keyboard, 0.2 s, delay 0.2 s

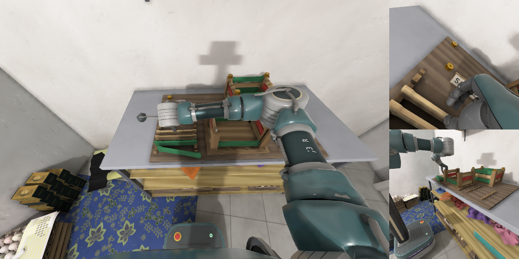R -103 480 408, 1 100 4, -3 -4 100, 16, tips 15 32 125, 24 62 125, 7 62 125, -10 40 66, -22 39 60. Base. Camera 1357, -1 78 63, 100 2 0

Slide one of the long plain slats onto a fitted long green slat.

> a1 f1
